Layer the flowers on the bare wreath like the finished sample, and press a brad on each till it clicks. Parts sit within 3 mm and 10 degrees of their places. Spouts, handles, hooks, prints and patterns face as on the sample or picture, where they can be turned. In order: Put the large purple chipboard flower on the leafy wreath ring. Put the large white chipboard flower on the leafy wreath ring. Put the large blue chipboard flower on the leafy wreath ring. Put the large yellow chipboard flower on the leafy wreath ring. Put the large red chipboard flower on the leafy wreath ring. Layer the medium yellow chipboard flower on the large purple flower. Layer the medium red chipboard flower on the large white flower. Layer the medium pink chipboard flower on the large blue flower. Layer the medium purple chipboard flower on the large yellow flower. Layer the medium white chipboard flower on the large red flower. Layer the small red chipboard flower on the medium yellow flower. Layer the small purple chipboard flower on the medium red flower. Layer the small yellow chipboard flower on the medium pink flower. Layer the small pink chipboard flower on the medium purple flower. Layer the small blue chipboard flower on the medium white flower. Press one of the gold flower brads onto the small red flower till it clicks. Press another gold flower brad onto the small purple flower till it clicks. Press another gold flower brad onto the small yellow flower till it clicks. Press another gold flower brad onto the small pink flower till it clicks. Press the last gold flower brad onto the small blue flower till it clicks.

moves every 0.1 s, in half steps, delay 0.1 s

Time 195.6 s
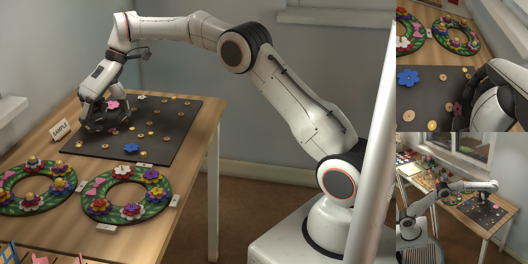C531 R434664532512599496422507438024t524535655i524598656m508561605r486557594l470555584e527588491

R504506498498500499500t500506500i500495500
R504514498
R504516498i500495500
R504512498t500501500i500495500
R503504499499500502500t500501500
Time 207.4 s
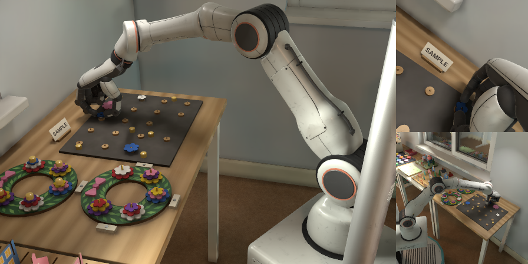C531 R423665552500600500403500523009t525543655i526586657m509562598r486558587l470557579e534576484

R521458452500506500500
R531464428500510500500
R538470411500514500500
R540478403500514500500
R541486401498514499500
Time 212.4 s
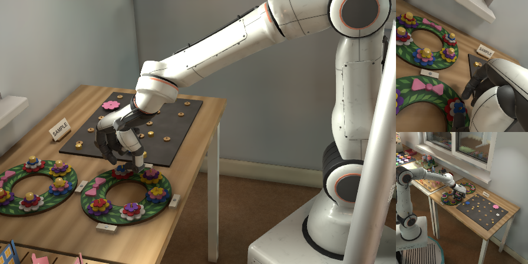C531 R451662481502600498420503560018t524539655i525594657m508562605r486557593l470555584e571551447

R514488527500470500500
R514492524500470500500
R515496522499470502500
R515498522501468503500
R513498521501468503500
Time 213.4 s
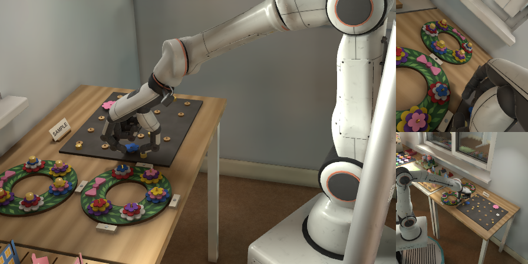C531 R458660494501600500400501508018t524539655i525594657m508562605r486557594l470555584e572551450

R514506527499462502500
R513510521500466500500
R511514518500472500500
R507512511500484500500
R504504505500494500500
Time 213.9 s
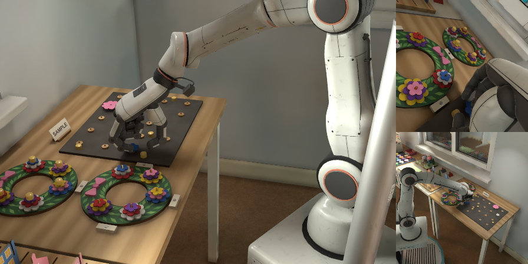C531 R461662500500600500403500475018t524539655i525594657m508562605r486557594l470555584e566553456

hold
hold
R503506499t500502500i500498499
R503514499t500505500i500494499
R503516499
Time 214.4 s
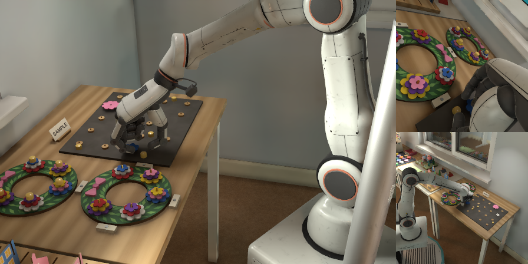C531 R461664500500600500404500472016t524540655i525593657m508562605r486557594l470555584e565553457

R502512501i500495500m500500501
R502508501t500502500i501495500
Ri501495500
Rt500502500i501495500
Rt500503500i500495500
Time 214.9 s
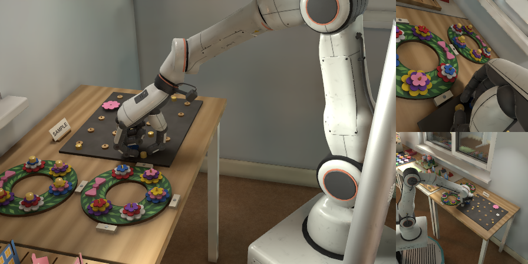C531 R461666500500600500404500472007t525545655i526585657m509561605r486557594l470555584e564553458

Rt500504500i500495500
Rt500504500i500495500
R503496499t500504500i501495500
R503494499t500499500i500499500
R501488498t500502499i500497498m500500499r500500499
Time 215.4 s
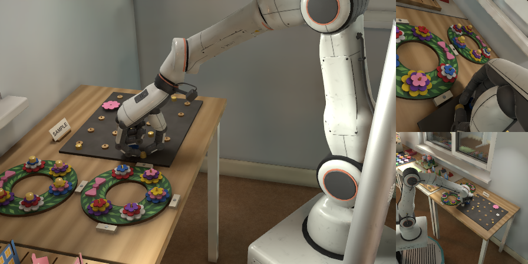C531 R461666500500600500404500472001t524549655i526580658m509561605r486557594l470555584e564553458

R499480497t500503498i500496497m500500496r500501496l501501497
R497468489t501505498i501495498m500499495r500500496l501501496
R495460476i501495498m500500495r500500496
R486456452500502500500t501506498i501494498m500500495r500500496l500500497
R478460431500504500500t501507497i501494497m500500495r500500496l500501497
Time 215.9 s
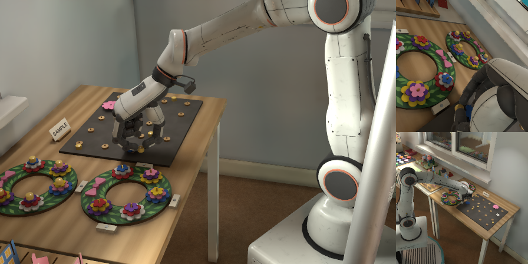C531 R460659497500600500404500472001t524548655i526579657m509561600r486557589l470556580e566553455

R473466415500506500500t501508497i501493497m500500496r500501496l500501497
R472474409500506500500t501509496m500500496r499501496l501501497
R470484408499506502500t501510496i502492496m500501496r499501496l500501497
R469490406499506502500
R470496404499506502500t501509496m500501497r500501497l500501497
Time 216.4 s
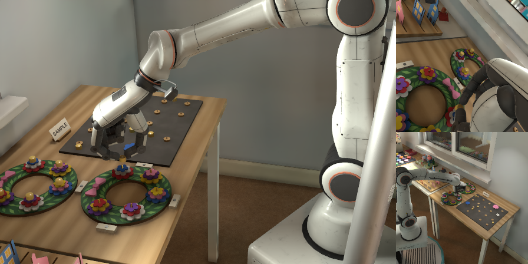C531 R452652473501600500402501478001t524549655i526579658m509562593r486558583l469558575e572551449

R471498407499504502500
R475504420499504502500m500502498r500502498l500501498
R478510434
R485514454496502502500
R494514475m500500499r499502499
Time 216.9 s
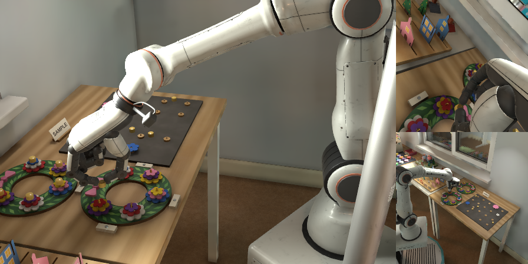C531 R444654451501600501402501481002t524549655i527579658m509564590r486560580l469559573e571551446

R501510491
hold
R502498501
hold
hold
R499502497
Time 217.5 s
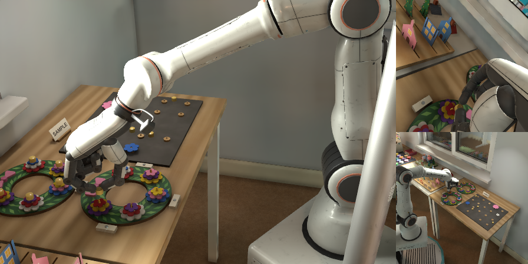C531 R443655449500600500402500482002t524549655i527579658m509564589r485561579l468560572e570551446

R497504494
R499506495
R500506496
R501508498
R501508498
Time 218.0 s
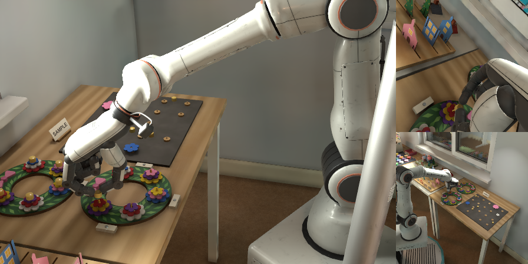C531 R443657448500600500402500482002t524549655i527579658m509564589r485561579l468560572e569551446

R502510501
R502512501
R502512501
R503512499
R502512501
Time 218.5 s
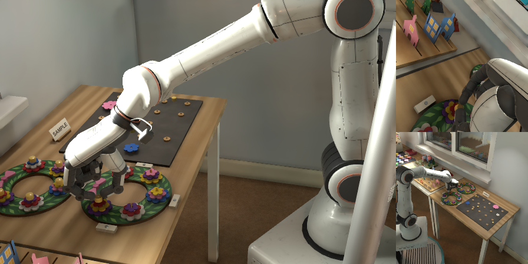C531 R443660448500600500402500482002t524549655i527579658m509564589r485561579l468560572e567552446

R502510501
R500512500
R502516501
R502516501
hold
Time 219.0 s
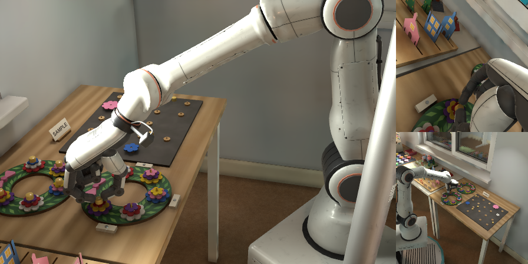C531 R443662448500600500402499482002t524548654i527579657m509564589r485561579l468560572e567552446

R502514501501500498500
hold
hold
R502508501t500507498i500494497
R502504501t500502499i500498499
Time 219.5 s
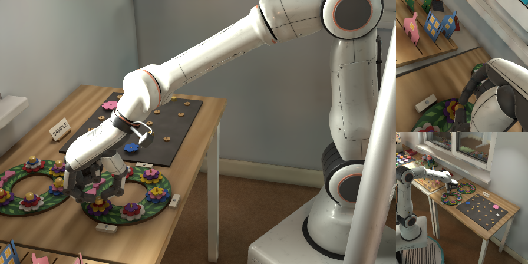C531 R443662448500600500402500482002t524548654i527579657m509564589r485561579l468560572e566552446

R502500501t500499500i500501500
R502498501t500498500
R502496501t500497500i500502500
R502494501t500497500i500503500
R501488505t500495500i499508500m500499503r500499502l500499502
R498484511t500492501i498512500m500499508r500500505l500500504
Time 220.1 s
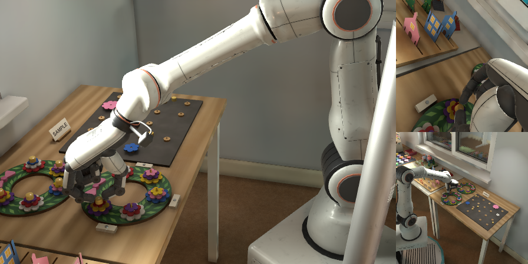C531 R443661447500600500402500482006t524545654i527581656m509564589r485561579l468560572e567552446

R490484524t500494501m500497511r500498505l501498505
R483484541500502500500t500498500m500498510r500497509l502497508
R475484562500506500500t500501500i499502500m500500508
R469488577500508500500m500501505r500501505l500500504
R462492589500510500500r500500503l500500503
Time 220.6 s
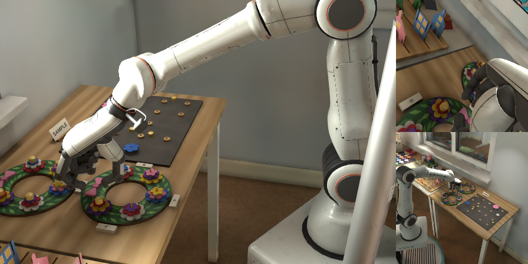C531 R439657456500600500401500484017t524539654i525593656m509561602r486557590l470556581e564552448

R461494591502510501500r500500503
R462496593502510501500m500500501r500499502
R464498590502508501500r500499501
R462500593502510501500
R461504591501510503500
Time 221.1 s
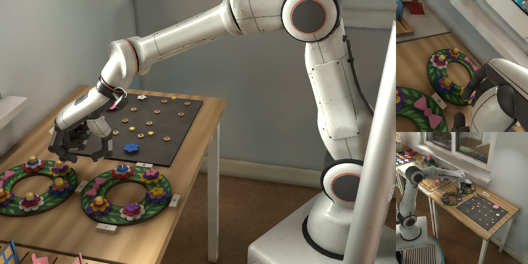C531 R428656481501600499400501492017t524540655i524594657m509562605r486557593l469556584e552556455

R461506591501510503500
R464510586502510501500
R469512577503508502500
R474516564503506502500
R485516542501504503500
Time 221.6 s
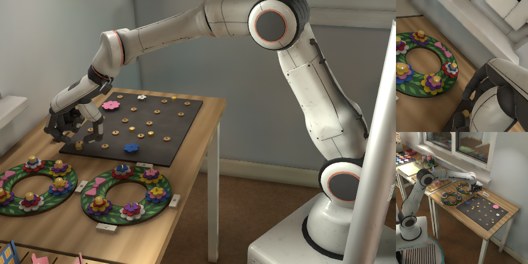C531 R418659505501600499400501501017t524540655i524594657m509562605r486557593l469556584e539564465

R492516521501502503500
R498510508
hold
hold
hold
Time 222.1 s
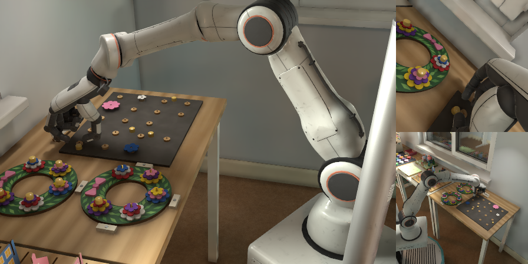C531 R415663511500600500400500503017t524540655i524594657m509562605r486557593l469556584e536567469

hold
hold
R503504499t500505500i500495500
R503510499
R503514499i501495500
R501512498i501495500
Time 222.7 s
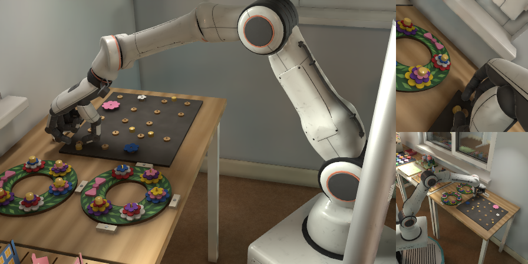C531 R415664511500600500400500503012t524543655i524590657m509562605r486557593l469556584e536567469

Rt501501500i501495500
R503500499t500502500i500495500
Rt500503500i500495500
Rt500504500i500495500
Rt500504500i501495500
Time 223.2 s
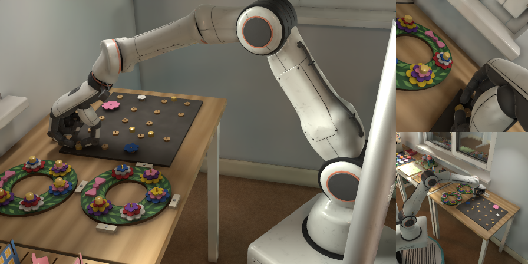C531 R415666511500600500400500503005t524546655i525584657m509562605r486557593l469556584e535568469

Rt500504500i501494500
Rt500504500i501494500
R503496499t500501499i500498499
R503490499t501504497i501496496m500500497r500501497l501500498
R504480498t501507496i501493495m500499495r500500496l501501496
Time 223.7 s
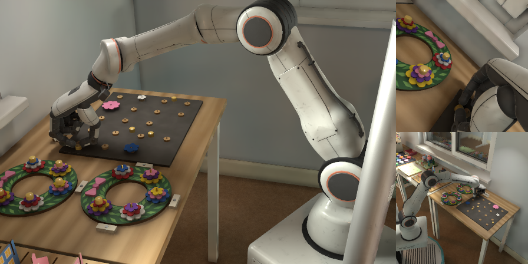C531 R415666511500600500400500503000t524549656i526579658m509562605r486557593l469556584e535568469

R513468486t501508496r500500496
R522460471t501509496i501492496m500500495r500500496l501501496
R535458451m500500495r500501496l501501497
R548462433r500501496l501501497
R557470422m500500496r500501496l500501497
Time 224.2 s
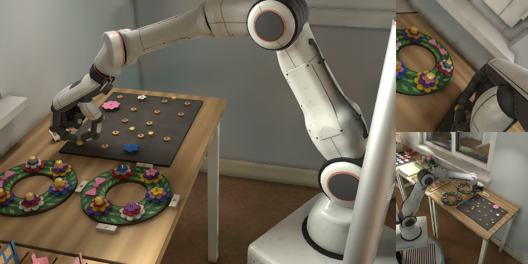C531 R419658505500600500400500503001t524548655i526579657m509561598r486557587l470557579e541563464

R560476417m500500496r500501496l500501497
R560482417
R561486415m500501496r500501497l500501497
R560490417
R562494413m500502498r499502498
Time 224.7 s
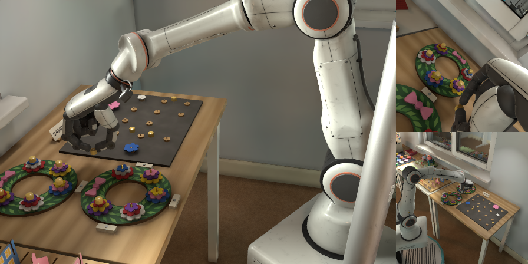C531 R435652483499600501400499503001t524548655i526579657m509561592r486559582l469559574e560553452

R560496417m500502498r499502498l500500499
R562498413
R561500415
R560504417
R552508426
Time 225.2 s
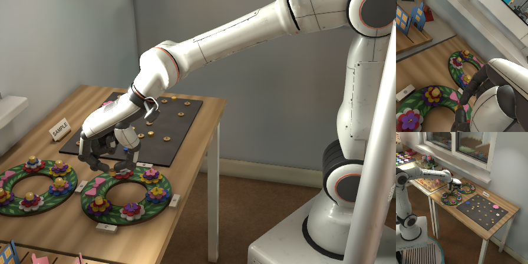C531 R451652459499600501400499503002t524548655i526579657m509564589r486561579l469560572e580551445

R542510439
R530514457
R517514475
R509508489
R504502498
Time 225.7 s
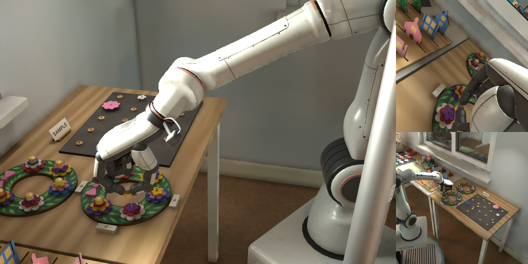C531 R461655445500600501400500503002t524548655i526579657m509564589r486561579l469560572e590551444

hold
hold
R504504498
R506510497
R506512497
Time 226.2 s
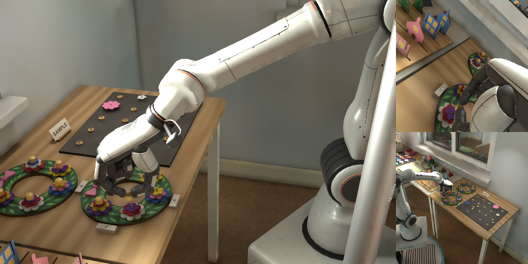C531 R461656444500600500400500503002t524548655i526579657m509564589r486561579l469560572e590551444

R503510499
R502510501
R502512501
R502512501
R502510501
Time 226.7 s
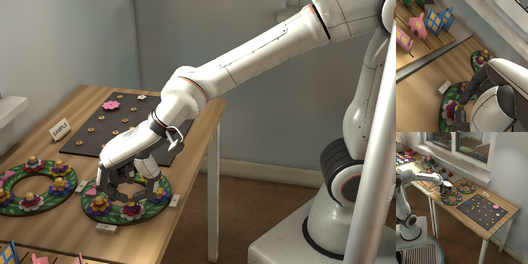C531 R462659443500600500400500503002t524548655i526579657m509564589r486561579l469560572e589551444

R502510501
R502510501
R502514501
R502518501
hold
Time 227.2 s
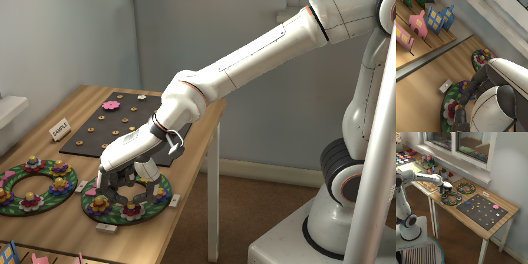C531 R462661444500600500400500503002t524548654i526579656m509564589r486561579l469560572e588551444

R503516499
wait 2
R503510499t501505499i501496499
R503504499t500499500i500499500
R503500499i500501500
R502498501t500498500i500502500
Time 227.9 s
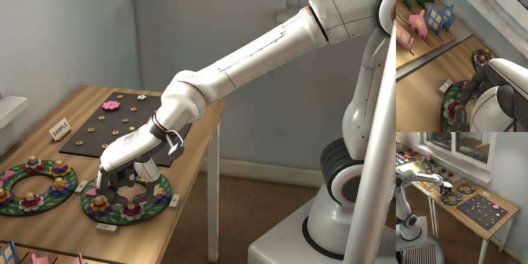C531 R462661443500600500400500503003t524548654i526579657m509564589r486561579l469560572e588551444

R502496501t500497500i500503500
R502494501t500496500i499503500
R501488505t500491501i499511500m500498507r500500504l501497504
R502484513500502500500t500493501i499511500m500497510r500498505l500498504
R502484529500504500500t500497501m500498511r500497510l501497508
R502486548500506500500t500501500i499503500m499500509r500499506l501499504
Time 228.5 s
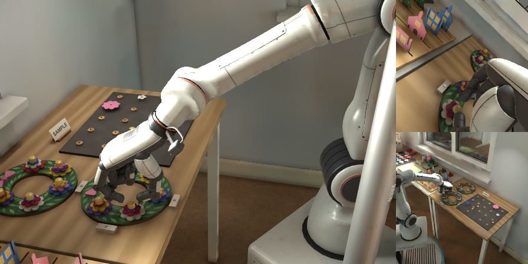C531 R462659444500600500400500503016t524539655i525590657m509562595r486560583l469557575e589551444

R503486571500512500500m499501506r500500505
R504488588500522500500m500501504r500500503l501500502
R504490600500526500500r500500503
R504494604502528501500r500500503l500500502
R505498607503530499500r500499502l500500503
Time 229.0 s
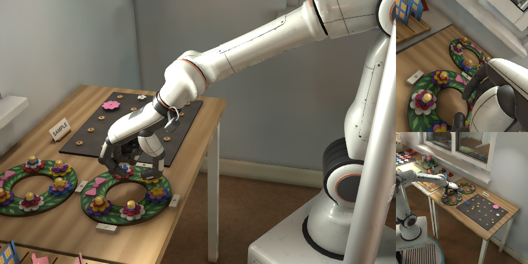C531 R462656464500600499402500518016t524540655i524594657m509562605r486558591l470556581e589551443

R505498607503530499500r500499502
R505500607503528499500l501500502
R504502604503528499500
R503504606504530500500
R505506603504528500500
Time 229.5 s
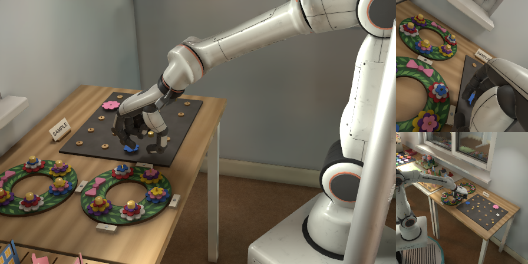C531 R463656492500600498410501543017t524540655i524594657m509562605r486557594l470556584e582551444

R505508603503528499500
R503510601503528499500
R504514593504526500500
R504518576504520500500
R504518549504512500500
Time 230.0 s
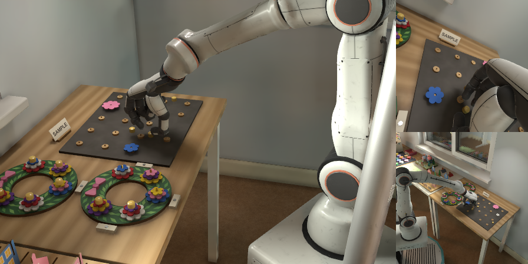C531 R464659519500600498424501565017t524540655i524594657m509562605r486557594l470556584e572551451

R502518529
R502512513503502499500
hold
hold
hold
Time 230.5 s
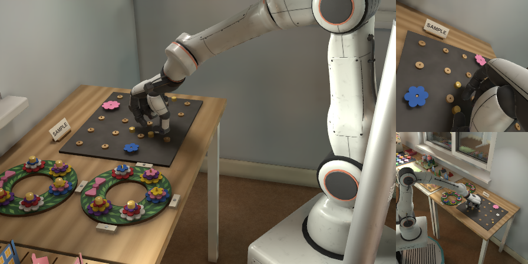C531 R465663527500600499428501569017t524540655i524594657m509562605r486557594l470556584e568552454

R500506500t501505500i501495500
R500514500
R502516501t500504500i500495500
R502512501t500502500i501495500
Ri501495500
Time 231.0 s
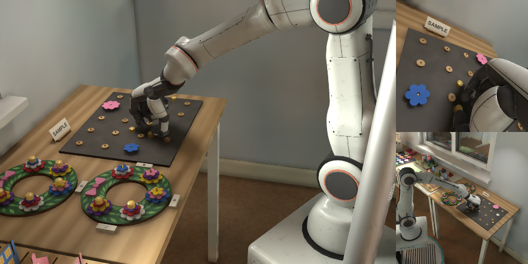C531 R465665527500600500428500569010t525544655i525589657m509562605r486557594l470556584e567552455

Rt500502500i501495500
Rt500503500i500495500
Rt500504500i500495500
Rt500504500i500495500
Rt500504500i501494500
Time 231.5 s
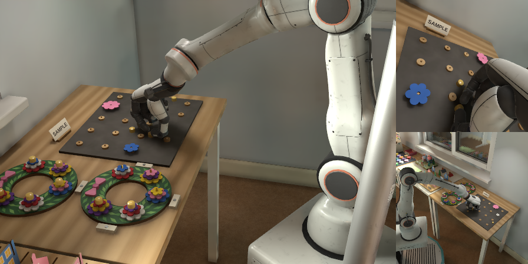C531 R465666527500600500428500569002t525548655i526581657m509562605r486557594l470556584e566552455

Rt500500499i500499499
R503496499t500503498i500497497m500500499r500500499l500500499
R501490498t501506497i501494496m500500495r500500496l501500496
R502480497t501508496i502493496
R505468484m500500495r500500496l501501496
